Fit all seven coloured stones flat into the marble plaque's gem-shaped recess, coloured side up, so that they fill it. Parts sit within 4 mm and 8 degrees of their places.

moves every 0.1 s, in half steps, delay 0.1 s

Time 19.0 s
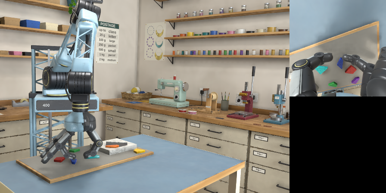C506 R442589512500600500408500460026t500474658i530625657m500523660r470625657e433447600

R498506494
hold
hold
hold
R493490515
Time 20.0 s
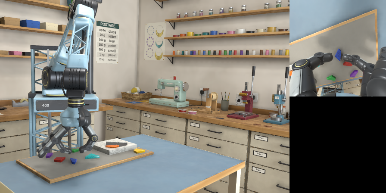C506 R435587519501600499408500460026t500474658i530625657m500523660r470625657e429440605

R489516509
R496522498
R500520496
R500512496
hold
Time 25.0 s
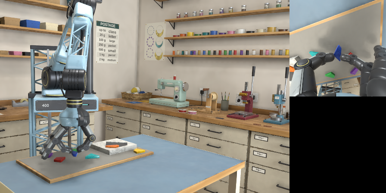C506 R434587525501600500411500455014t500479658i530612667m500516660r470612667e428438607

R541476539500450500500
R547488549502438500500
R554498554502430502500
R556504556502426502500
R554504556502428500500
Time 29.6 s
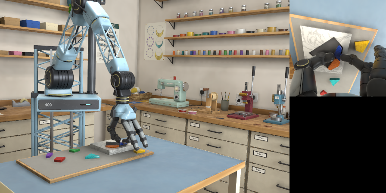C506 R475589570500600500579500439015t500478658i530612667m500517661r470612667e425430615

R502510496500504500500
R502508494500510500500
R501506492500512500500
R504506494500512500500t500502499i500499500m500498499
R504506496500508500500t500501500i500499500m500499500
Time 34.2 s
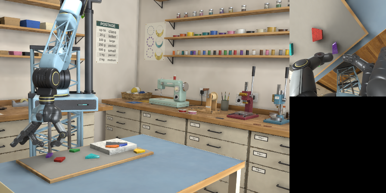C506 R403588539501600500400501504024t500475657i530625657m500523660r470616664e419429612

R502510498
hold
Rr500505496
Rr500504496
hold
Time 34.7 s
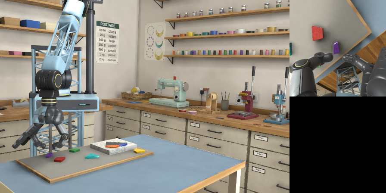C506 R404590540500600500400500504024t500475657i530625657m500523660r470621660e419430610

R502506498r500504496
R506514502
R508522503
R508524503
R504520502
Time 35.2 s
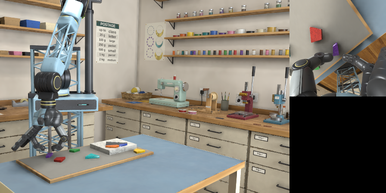C506 R404592540500600500400500504024t500475657i530625657m500523660r470621660e420431610

R502514500
R502510498r500505496
hold
Rr500503497
Rt500502500m500499500
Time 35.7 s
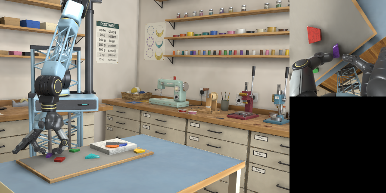C506 R404595540500600500400500504024t500475657i530625657m500523660r470624657e420433608

Rt500505500m500495500
hold
Rm500495500
Rt500503500m500495500
Rt500503500m500495500
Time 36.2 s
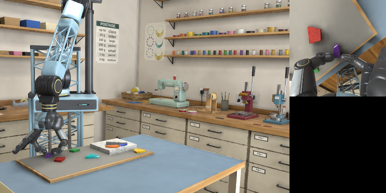C506 R404595540500600500400500504016t500479657i530625657m500518660r470625657e420433608

Rt500498500m500500501
Rt500500499i500499501m500497498r500497502
Rt500501498i500495504r500493506
Rt500503499i500492506m500495498r500493506
Ri500492506r500492506
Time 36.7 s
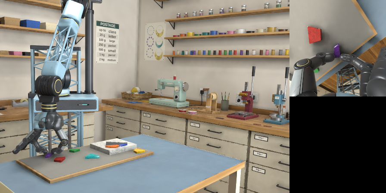C506 R404595540500600500400500504014t500479658i530624658m500516660r470622659e420433608

Ri500492506r500492506
Ri500492506r500492506
Ri500492505r500493505
Ri500493505r500492505
hold
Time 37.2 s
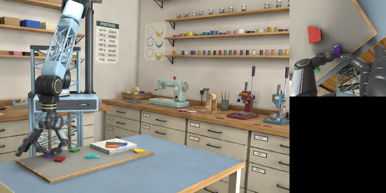C506 R404595540500600500400500504013t500479658i530611668m500516660r470611668e420433608

R504502502i500496502
hold
hold
hold
R502496500
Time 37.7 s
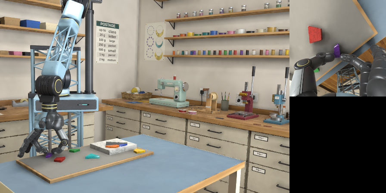C506 R404595540500600500400500504013t500479658i530604671m500516660r470605671e420433608

R502488500
R502476500
R504468502
R515462509500494500500
R531462516500488500500
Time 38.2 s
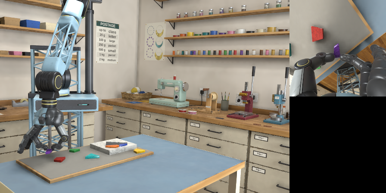C506 R404590540500600500400500504013t500479658i530604671m500516660r470605671e420430611

R548468525500480502500
R564476532500474502500
R579488541500468500500
R587498546500464500500
R585504546502466500500
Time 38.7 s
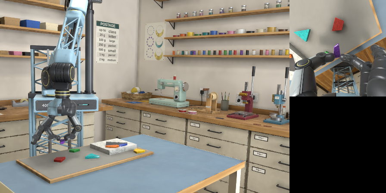C506 R418582548500600499401500484013t500479658i530604671m500516660r470605671e421424622

R583504542502466500500
R577502539500468500500
R571504535500470500500
R564504530502474500500
R560506526502474498500
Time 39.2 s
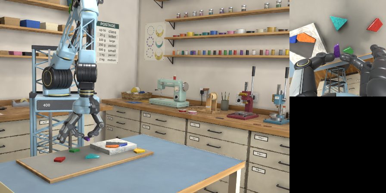C506 R439582560500600499411499454013t500479658i530604671m500516660r470605671e426423629

R552506522502476498500
R545506517502478498500
R543504517502480500500
R548502523500482500500
R546502523500484500500
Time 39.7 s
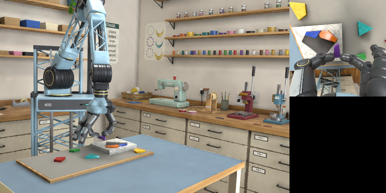C506 R453582567500600500423500436013t500479658i530604671m500516660r470605671e429423631

R539502519500486500500
R535504516500488500500
R527504512500490498500
R519504507502492498500
R516506505502492500500
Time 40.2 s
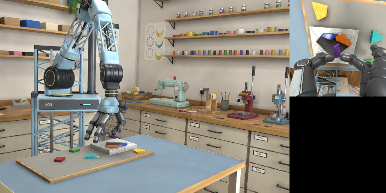C506 R463582573500600500432500427013t500479658i530604671m500516660r470605671e431424634

R514516505500494500500
R510526503
R504526500
R502522498
R502516498
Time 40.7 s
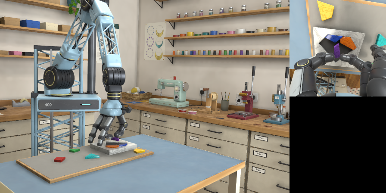C506 R465586574501600500435500424013t500479658i530604671m500516660r470605671e433425632

R502510498
R502506498
hold
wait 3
R500504498500498502500
hold
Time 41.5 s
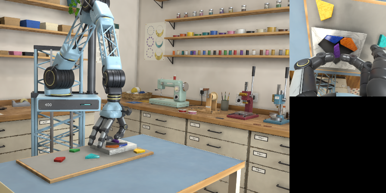C506 R466588574501600500435500424013t500479658i530604671m500516660r470605671e434426631

R502504496500500500500
R502504494
R502506494
R502506496
R502508498
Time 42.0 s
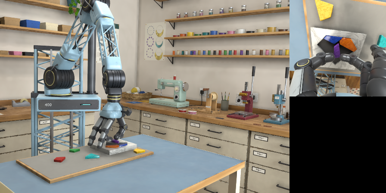C506 R465588573500600500436500424013t500479658i530604671m500516660r470605671e435427631

R502512498
R502514498
R502512498
R502510498
R502508496
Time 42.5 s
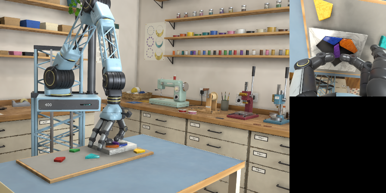C506 R465590573500600500436500424013t500479658i530604671m500516660r470605671e436428630

R504508496500502500500
R504506496t500502499m500497499
R504504496t500501500m500499500
Rt500499500m500501500
R502504498
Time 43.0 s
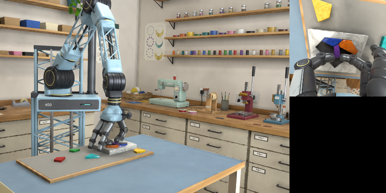C506 R466591573500600500435500424013t500479658i530604671m500516661r470605671e436429629

Rt500498500m500502500
Rt500497500i500508496m500505500r500507496
Rt500498500i500512492r500513491
Ri500515490r500515490
Ri500512491r500512491
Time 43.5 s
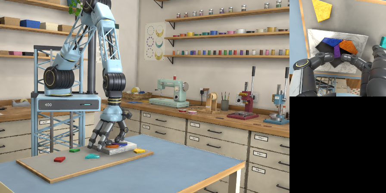C506 R466591573500600500435500424020t500477658i530611668m500520661r470611668e436429629

Ri500508493r500507494
Ri500504496r500503497
Rr500504496
Rr500505496
Rt500501500
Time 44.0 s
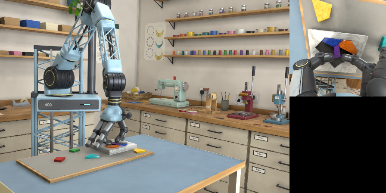C506 R466591573500600500435500424021t500476658i530623658m500521661r470620661e436429629

Rr500504496
hold
Rr500501499
hold
R500504496
hold
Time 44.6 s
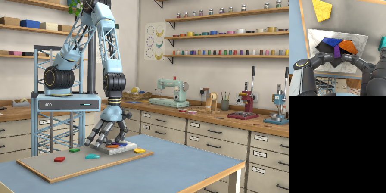C506 R466591573500600500435500424021t500477658i530624657m500521661r470625656e436429629

hold
hold
R502498498
R502492498
R502486498
